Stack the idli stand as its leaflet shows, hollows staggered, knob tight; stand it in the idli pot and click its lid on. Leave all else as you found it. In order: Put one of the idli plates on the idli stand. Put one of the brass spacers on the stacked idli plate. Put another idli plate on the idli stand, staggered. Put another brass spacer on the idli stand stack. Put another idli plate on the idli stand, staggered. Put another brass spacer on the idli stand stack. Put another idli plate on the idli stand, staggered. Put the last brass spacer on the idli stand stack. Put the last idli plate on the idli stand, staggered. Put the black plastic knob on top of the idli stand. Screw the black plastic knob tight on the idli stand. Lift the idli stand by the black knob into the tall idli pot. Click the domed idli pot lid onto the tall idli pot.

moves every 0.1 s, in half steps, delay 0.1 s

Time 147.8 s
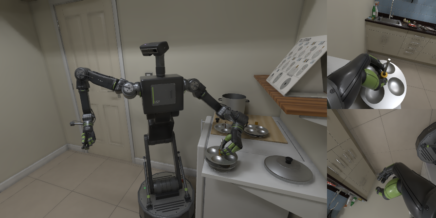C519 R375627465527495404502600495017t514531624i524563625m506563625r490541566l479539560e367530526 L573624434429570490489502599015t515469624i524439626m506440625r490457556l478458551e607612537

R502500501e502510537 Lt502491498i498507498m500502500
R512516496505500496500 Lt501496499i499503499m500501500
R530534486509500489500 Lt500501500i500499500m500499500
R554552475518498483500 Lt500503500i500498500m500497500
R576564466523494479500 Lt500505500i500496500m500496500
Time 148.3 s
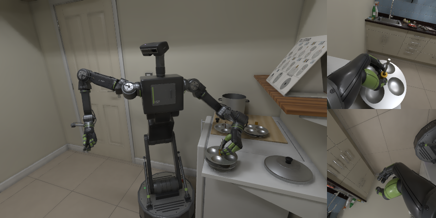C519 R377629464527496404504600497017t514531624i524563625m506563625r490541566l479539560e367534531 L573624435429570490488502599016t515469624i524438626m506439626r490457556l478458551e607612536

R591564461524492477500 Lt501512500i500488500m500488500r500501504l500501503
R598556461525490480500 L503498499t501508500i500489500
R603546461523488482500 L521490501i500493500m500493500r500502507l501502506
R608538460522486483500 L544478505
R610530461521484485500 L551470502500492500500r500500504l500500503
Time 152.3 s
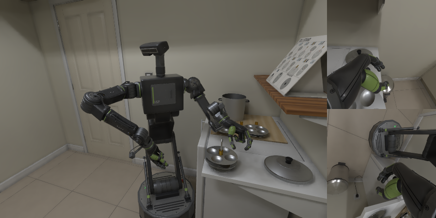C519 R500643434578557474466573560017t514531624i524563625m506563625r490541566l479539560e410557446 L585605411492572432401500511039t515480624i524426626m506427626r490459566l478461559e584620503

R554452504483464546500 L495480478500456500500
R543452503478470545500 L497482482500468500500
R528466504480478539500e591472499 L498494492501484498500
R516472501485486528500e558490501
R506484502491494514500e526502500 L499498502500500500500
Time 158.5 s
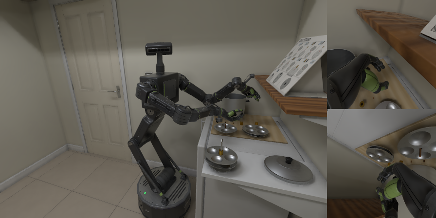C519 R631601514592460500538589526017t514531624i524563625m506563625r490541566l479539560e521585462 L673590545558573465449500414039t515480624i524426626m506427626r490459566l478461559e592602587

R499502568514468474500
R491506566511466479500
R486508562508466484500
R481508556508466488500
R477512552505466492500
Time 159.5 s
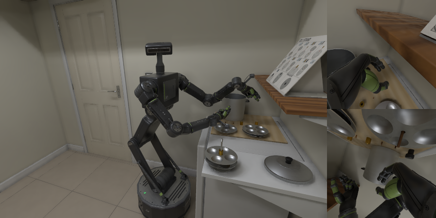C519 R622606548566439544526573563017t514531624i524563625m506563625r490541566l479539560e512615482 L673590545559573465449500414039t515480624i524426626m506427626r490459566l478461559e592602587

R427520518477450525500
R429522504469456530500
R433524493464462531500
R439524480458468533500
R446524473454476532500e523424467
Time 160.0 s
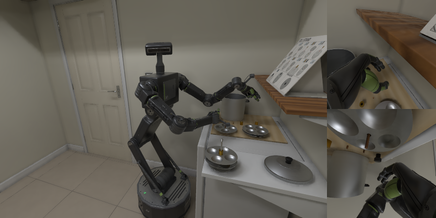C519 R602615555547469583477586545017t514531624i524563625m506563625r490541566l479539560e517599467 L673590545559573465448500414039t515480624i524426626m506427626r490459566l478461559e593602587

R455526467449486532500e522426476
R464526463447494531500e527416484
R473522457446500530500
R480520457445506527500
R487518456443512523500
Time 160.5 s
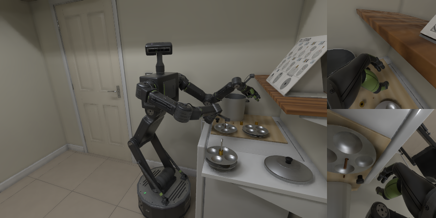C519 R592624547539517590450587505017t514531624i524563625m506563625r490541566l479539560e523577461 L673590545559573465449500414039t515480624i524426626m506427626r490459566l478461559e592602587

R492516457442516520500
R496512457444520517500
R499508457446524513500
R499502457446526511500e528452546
R500498460448526507500e522480540
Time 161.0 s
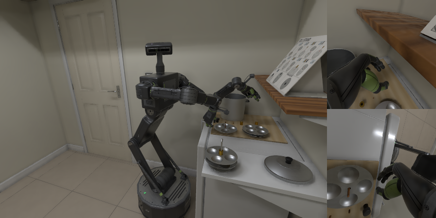C519 R590631533544569557431567472017t514531624i524563625m506563625r490541566l479539560e532557468 L673590545559573465449500414039t515480624i524426626m506427626r490459566l478461559e592602587

R502496468457522504500e517500532
R501494477470518502500e514508526
R499494487483510501500e508506514
hold
hold
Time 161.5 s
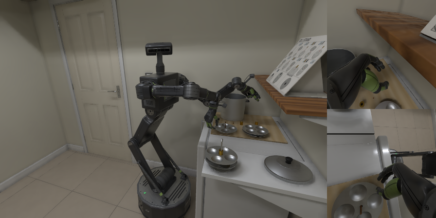C519 R591631524548585523423553465017t514531624i524563625m506563625r490541566l479539560e536554476 L673590545559573465449500414039t515480624i524426626m506427626r490459566l478461559e593602587

hold
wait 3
L497496498
hold
hold
hold
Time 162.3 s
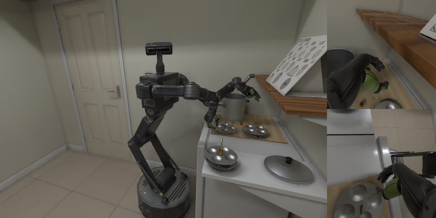C519 R591631524548585522423553465017t514531624i524563625m506563625r490541566l479539560e536554476 L673590545559573465449500414039t515480624i524426626m506427626r490459566l478461559e592602587

R505522503499500502500e508534510
R514542509500500504500e510568521
R517538511500500504500e512560529
R516520508499500502500e508536524
R513508506e505522518
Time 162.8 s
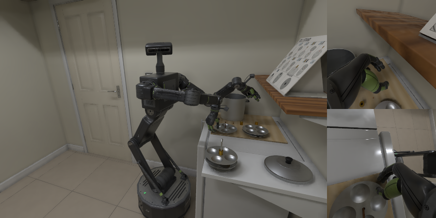C519 R595638525546586522421550464017t514531624i524563625m506563625r490541566l479539560e537564479 L673590545559573465449500414039t515480624i524426626m506427626r490459566l478461559e593602587

R507504504e502520511
R505498503498500499500t501500500i500501501e502516511
R503498502e500514507
R503498502502500494500e498516499
R502498501505500489500e492516486
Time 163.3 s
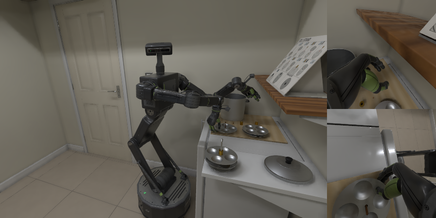C519 R597639526546587521421550464016t515531624i524562625m506563625r490541566l479539560e538569482 L673590545559573465448500414039t515480624i524426626m506427626r490459566l478461559e593603587

R498498499509500482500e483522468
R497496498512500474500e474530455
R496494500514500471500e467536451
R496494500515502469500
R496494500514502471500 L497496501
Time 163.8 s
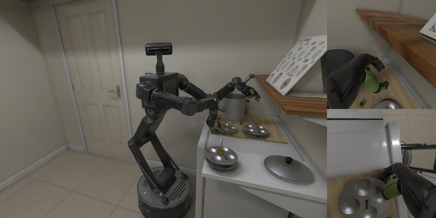C519 R598638527562573529434569470017t515531624i524563626m506563625r490541566l479539560e532575473 L673590545558573465448500414039t515480624i524426626m506427626r490459566l478461559e593602587

R497496501512500474500
R499496502506500483500
hold
R498498499501500498500
hold
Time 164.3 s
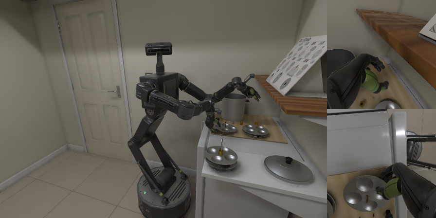C519 R598636527573560533445580475017t515531624i524563626m506563626r490541566l479539560e527578465 L673590545559573465448500414039t515480624i524426626m506427626r490459566l478461559e593602587

Rt500504501i500494500m500494500
R498498499502500497500
R502498501502500494500t500504500i500494499m500500499
R497500501t500506499i500493499m500503499
R493504500501500498500t500506500i500495500
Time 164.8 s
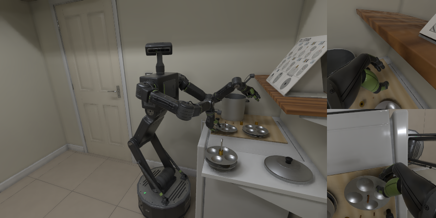C519 R599636527574558534447582476009t515535625i524557625m506560625r490541566l479539560e526579465 L673590545559573465449500414039t515480624i524426626m506427626r490459566l478461559e593602587

R494504498i499500500
R494504498t500501500i499500500m500502501
R494500498501500498500t501510496i498493497m500498500r500500499l500500499
R496498500503500495500t502520490i497485494m500494497r500500497l500500497
R496494500506500487500t503528485i496482492m499490495l501500497
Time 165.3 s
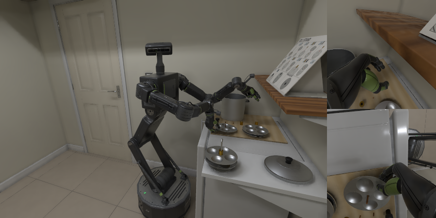C519 R598637527575556534449583477001t515541624i523555626m506558624r490541565l479539559e525579464 L673590545559573465448500414039t515480624i524426626m506427626r490459566l478461559e593602587

R497490498508500479500t503525487r500500497
R497486498510500473500t503523489i498482492m499490496r500500497l501501497
R497482498512500470500i501481492
R497480498514500471500m500491496r500500497
R496476500514500471500r500501497l500500498
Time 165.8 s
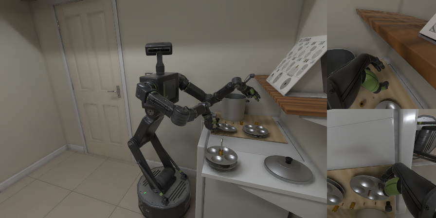C519 R598633527585535539468594485000t514543623i519554625m505555623r490541561l479540555e519583458 L673590545558573465448500414039t515480624i524426626m506427626r490459566l478461559e593602587

R496468500514502471500
R496460500513502473500
R496460500509500478500t504525488m500493497r500501498l500501498
R497462498507500481500
R498478499505500489500
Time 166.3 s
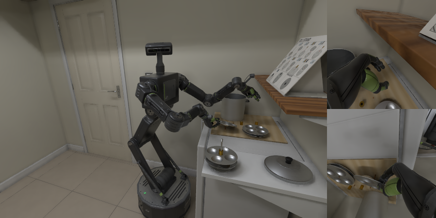C519 R598624527590510541490599496000t514542623i520553625m506555623r490542558l478540552e510589453 L673590545559573465448500414039t515480624i524426626m506427626r490459566l478461559e593602587

Rt504525487i500484492r500501498l500501499
R498496499
hold
R497494498
R492474483501498498500t503524488i500485493m499494497
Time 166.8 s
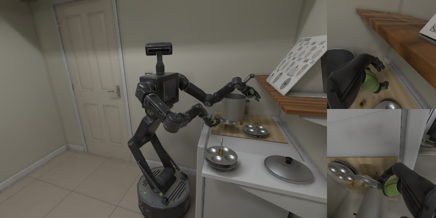C519 R598622527591507542493600497000t514542623i520553625m506555623r490543556l478541551e508590452 L673590545558573465449500414039t515480624i524426626m506427626r490459566l478461559e593602587

R486450465501496498500t503523489i500485494m499495497e481456467
R481430448503494499500i499487494e470434455
R478418438503492499500i496492497e457426449 L496502500
R475414432504492498500t504522490m500493497e446426451 L496526500
R472418428504492498500t505522490 L497556501
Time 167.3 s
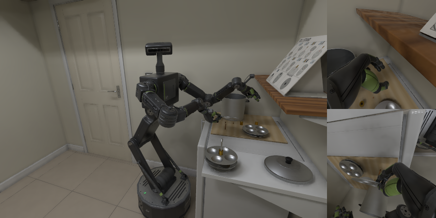C519 R594606515589506546494600498000t513542623i525552625m505557623r490543556l478541551e502577443 L673591545559573465448500414039t515480624i524426626m506427626r490459566l478461559e592603587

R472428418503490499500i496490495 L497584501500502500500
R470444410503488499500 L497604501
R465462402506486499500 L496610502e467542522
R462478395507486497500t505521490i497488495 L496602502e471534520
R462490395507486497500 L497578501e478524512
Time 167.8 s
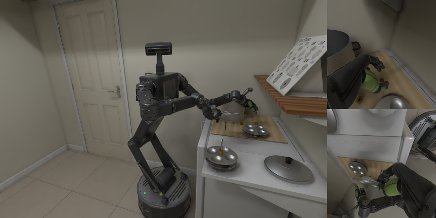C519 R585591491584504555494600501000t513542623i523553625m506556623r490543556l478541551e480563433 L673617545558573465448500415039t515480624i524426626m506427626r490459566l478461559e585613592

R462496395506486499500 L497554501
R462498395506486499500 L497526501
R464498396504486498500
R464498396504486498500 L499498502
R464498396504486498500t507521490
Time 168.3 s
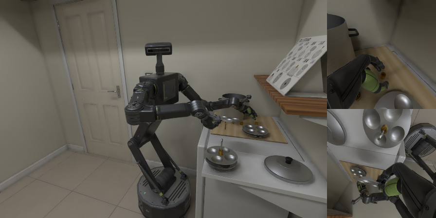C519 R576591464577502564494600504000t513542623i523552625m506556623r490543556l478541551e463567432 L673627545558573465448500414039t515480624i524426626m506427626r490459566l478461559e581617594

R464498396504486498500
R464496396506486499500
R464498399506488499500
R469498407503488499500e540494500
R476498426503490499500
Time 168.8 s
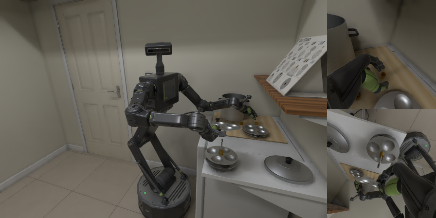C519 R566590435569498573494600508000t513542623i523552625m506556623r490543556l478541551e464569432 L673627545558573465448500414039t515480624i524426626m506427626r490459566l478461559e581617594

R483496449503494499500
R492498476500496500500
hold
R500498504
hold
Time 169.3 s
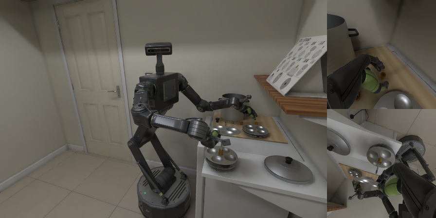C519 R562591422564497577494599509000t513542623i523552625m506556623r490543556l478541551e471568432 L673627545558573465448500414039t515480624i524426626m506427626r490459566l478461559e581617594

hold
hold
R501496506 L501500503
L502500504
R501496506t508521490i497487494
L500498504
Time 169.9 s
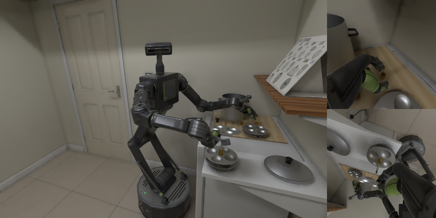C519 R562591422564497576494599509000t513542623i523552625m506556623r490543556l478541551e471568432 L673628545558573465448500414039t515480624i524426626m506427626r490459566l478461559e581617594

hold
hold
R496518502508504503500 L512512510
R494540498513508506500 L525524516
R494544498511508505500 L525530516
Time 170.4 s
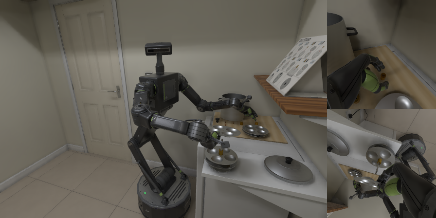C519 R562594422566496575492599513000t514542623i523552625m506556623r490543556l478541551e471569432 L675630546558573465448500414039t515480624i524426626m506427626r490459566l478461559e581617594

R496532500508504503500 L519528512
R496524502504502500500 L509528508
R498520503 L501526506
R498514503 L498526503
R501510503 L499524502500502500500
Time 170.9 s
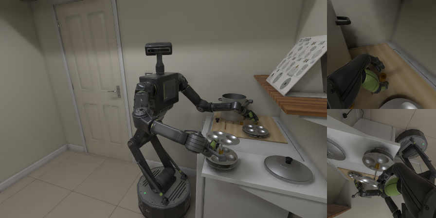C519 R561602421568493573491598518000t514542623i523552625m506556623r490543556l478541551e471573433 L679637548558573465448500414039t515480624i524426626m506427626r490459566l478461559e581617594

R501508503 L499516502
R499506502t508521490m500494498 L499504502500500500500
R497502501 L498498503
R497500501
R499502502
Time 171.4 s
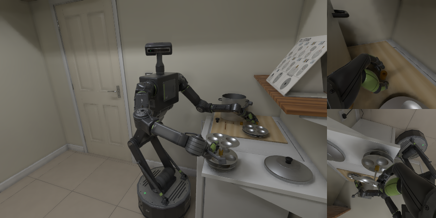C519 R561605421568493573491598518000t514542623i523553625m506556623r490543556l478541551e472574433 L678641548558573465448500415039t515480624i524426626m506427626r490459566l478461559e580618594

R498504503
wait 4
L499498502
R499496502
hold
hold
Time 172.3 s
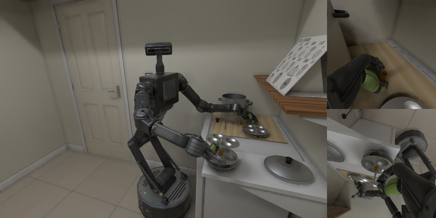C519 R561606421568493573491598518000t514542623i523553625m506556623r490543556l478541551e472575433 L678641548558573465448500415039t515480624i524426626m506427626r490459566l478461559e580618594

R497498505498502499500
R498500506
R498504506497502501500
R500508504496500502500
R500510504496500502500
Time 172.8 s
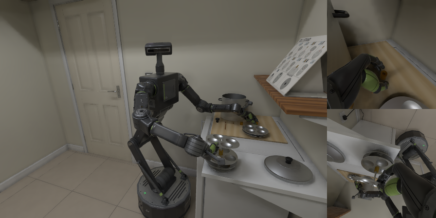C519 R561606421569494572491598516000t514542623i523553625m506556623r490543556l478541551e471575433 L678641548558573465448500415039t515480624i524426626m506427626r490459566l478461559e580618594

R500508504496500502500
hold
hold
hold
R499522502 Lt500488500i500513500m500513500
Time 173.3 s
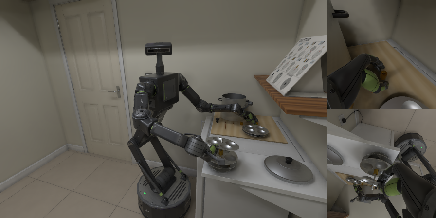C519 R561609421569497572489598514000t514542623i523553625m506556623r490543556l478541551e471575433 L678641548558573465448500415039t515480624i524426626m506427626r490459566l478461559e580618594

R499544502
R500548504500498500500 Lt500488500i500508499m500508499
R501536503 Lt500496500i500504499m500504499
R500520504 Lt500497499i499505499m500504499
R498504503 Lt501488496i498510498m499509497r500500497l501500498
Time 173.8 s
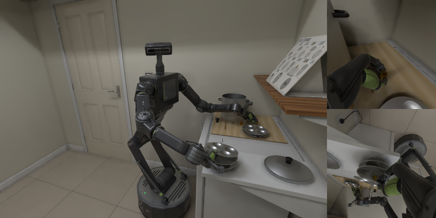C519 R561618421568497573489598514000t514542623i523553625m506556623r490543556l478541551e474579435 L678641548558573465448500415018t515470625i524437626m506437625r490459566l478461559e580618594

Lt502478492i498514496m499512495
L499496502t502479492i498511496m499509495r500500497l501500497
L499488502t501481494m500509497r500500497
L501478503t501489497i499508498m500505499r500500497l501500498
L501472503r500500497l500500498
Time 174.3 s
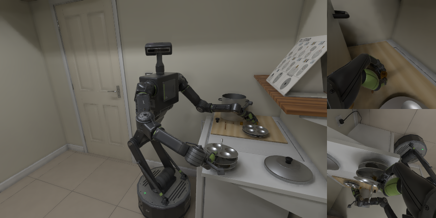C519 R561619421569498573489598513000t514542623i523553625m506556623r490543556l478541551e474580435 L678640548558573465448500415014t515469624i524439626m506440625r490459563l479461556e580618594

L498468503t502490497r500500497l500500498
L498456503i498507498m500504498l500500498e513486501
Rt509521490 L501446503t502491498r500499497l500499498
L501450503t501492498i498506498m500503499l500499498
L498466503m500502499
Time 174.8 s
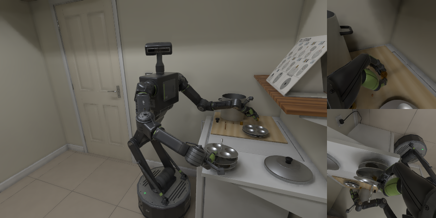C519 R561619421569498573489598513000t514542623i523553625m506556623r490543556l478541551e474579435 L679630548558573464448500415015t515470624i524439626m506441625r490459559l479460553e583615595

L499480502t501492498i499505498r499499499l500499499
hold
Lr500499499
Lt502490497i499506498m500503499
Rt506516493i498490495m499496498 L496496500500502500500t502489497i499507498m500504499r500499499
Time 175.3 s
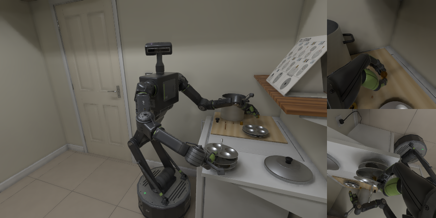C519 R561619421569498573489598514000t515542623i523553625m506556623r490543556l478541551e474579435 L678625548558573464448500415015t515470624i524439626m506441625r490458557l478459551e584614594

Rt502506498i500496498m500498499 L479492482500510500500t502488497
Rt500499500i500501500m500501500 L459486460502522501500t502488497i499508498m500504498
R497494501t500497500i500503500m500504500 L440482438503534502500e491510506
R496494500t501496499i499505500m500506500 L427478425503542502500t502490497e491510506
R492496497500502500500t501492500i500509500m500509501r500499504l500499503 L421476419502546504500i498507498e493508500
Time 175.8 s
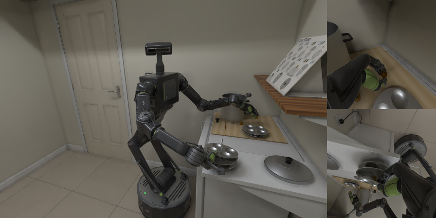C519 R561619421568497573489598514001t514540624i523554625m506557623r490543556l478541551e474579435 L670623539552574457435501424015t515469624i525439626m506440625r490457556l478459551e582616595

R488498492500506500500m500506502 L419474415504548505500t502491498m500503499e495504492
R475500479500514500500i501504501m500501502r500498507l501498506 L420474414504548505500e500500486
R462502471500518500500t500497501r500499504l501499503 L420474414502548504500e501496479
R445500482i501500500 L418474412503548502500e502494475
R432496499r500500502l500500502 L420472414504548500500t502491498e505490470
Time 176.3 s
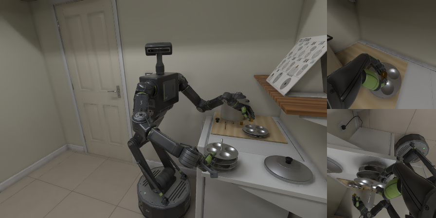C519 R556620416575497566491598515017t515532624i523563626m506564625r490541562l479539556e468579434 L648617515527577442409501459015t515470624i524439626m506441625r490457556l478459551e581617593

R420494513500492500500 L422474415504548500500t502492498i499506498m500502499e507488467
R416494525500486500500r500500502 L423474413503548502500e507484459
R429494526500486500500r500500502l500500502 L421474412503548502500e506480454
R449494520500488500500 L421474412503548499500e506478449
R474496512 L421474412503548499500e519464455
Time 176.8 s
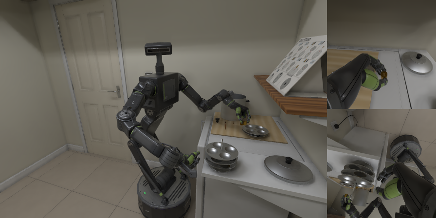C519 R536619419571497571490598514017t515530624i524563625m506563625r490541565l478539558e450576435 L625610490499580440400501503015t515470624i524439626m506441625r490457556l478459551e582614583

R491498506 L423474413504548500500e533446459
L423474413504548498500e527442453
L423474413504548498500e510450440
L419472411503548499500e494454427
L421474412503546499500
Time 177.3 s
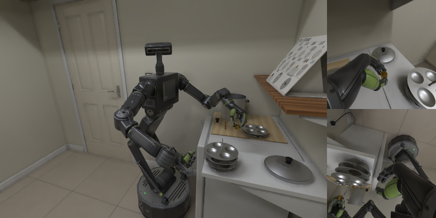C519 R533619420569497573489598514017t515530624i524563625m506563625r490541566l478539559e448575435 L602604465475582449412502547015t515470624i524439626m506441625r490457556l478459551e587601569

L424474414502544497500
L431476423502540497500e486436432
L443482440501532498500e494434449
L465486461500522500500e496446465
L483490482500510500500t501491498m500502500
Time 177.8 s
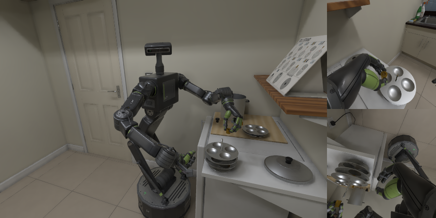C519 R532619420569497573489598514017t515530624i524563625m506563625r490541566l478539559e448575435 L581598443459584465437502577015t515470624i524439626m506441625r490457556l478459551e584586551

hold
hold
hold
Lt502493498m500501499
Lr500500501
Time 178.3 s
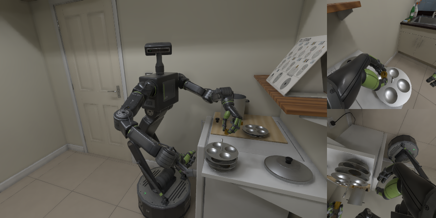C519 R533619420569497573489598514017t515530624i524563625m506563625r490541566l478539559e448575435 L579597440458584467440502580015t515470624i524439626m506440626r490457556l478459551e583583549

L490498496t502494498i499505498l500500501
L475500484t502493498r500501502e491484485
L466502479498502499500t502490497i498507498m500503499r500500501e495472482
L470504483t502486497i498509498m500504499r500500499e495476485
L480506490t502484496i498510497m500505498l501500499e495486492
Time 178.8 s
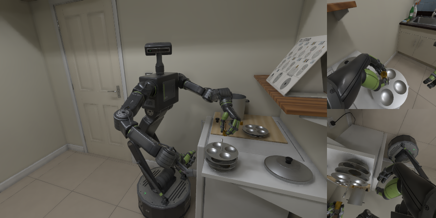C519 R533619420569497573489598514017t515530624i524563625m506563625r490541566l478539559e448575435 L575598437458584467441502580015t515470624i524439626m506440625r490458558l478459552e583580547

L489512498e499492497
L498512503t502488496m500504498r500499499e501494498
L501510506t502491497i498508497m500503499e502496501
L500508504t502493498i499506498m500502500e501494498
L498506503m500501500e501492498
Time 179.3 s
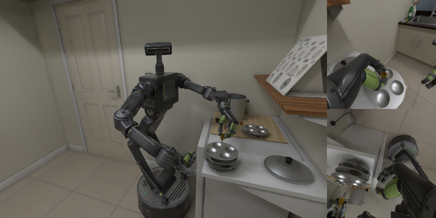C519 R533619420569497573489598514017t515530624i524563625m506563625r490541566l478539559e448575435 L572601435458584467441502580015t515470624i524440626m506441625r490457556l479459551e583578547

L499506502t502490497m500502499e500494500
L501508503e499494497
L500508504t502491498e500496500
Lt502489498i498507498
Lt502488497i498508497m500503499
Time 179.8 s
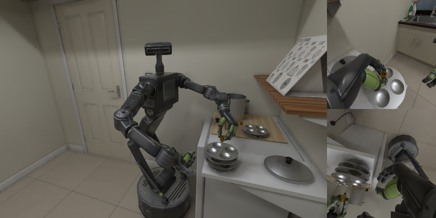C519 R532619420569497573489598514017t515530624i524563625m506563625r490541566l478539559e448575435 L572604435458584467441502581015t515470624i524440626m506440625r490457556l479459551e584576548

hold
Lt502490497
L501506503t502491498i499507498m500502499
L501524503e499500502
L500542504e502496501
